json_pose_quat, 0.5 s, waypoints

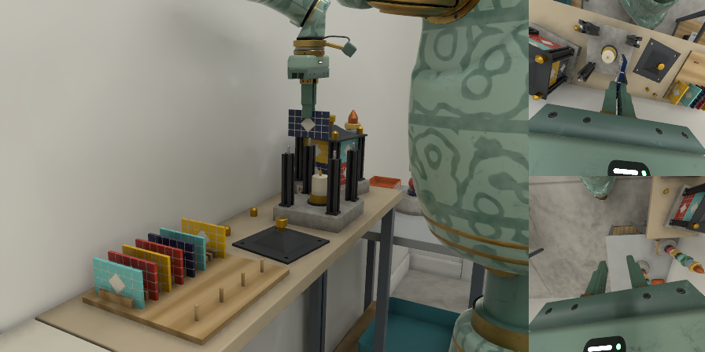R 361 -347 372, 1 0 -100, 78 62 1, 34. L 481 53 246, -1 0 -100, -47 88 1, 5. Base. Camera -383 701 379, 82 -51 -25, -53 -85 0
{"right": {"position": [0.361, -0.347, 0.372], "rotation": [0.006, 0.433, 0.901, 0.003], "gripper": 0.034}, "left": {"position": [0.481, 0.053, 0.246], "rotation": [0.006, 0.244, -0.970, -0.002], "gripper": 0.005}, "base": [0.000, 0.000, 0.000]}

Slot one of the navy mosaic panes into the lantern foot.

{"right": {"rotation": [0.005, 0.433, 0.901, 0.003]}, "left": {"position": [0.503, -0.028, 0.241], "rotation": [0.004, 0.240, -0.971, 0.001], "gripper": 0.000}}
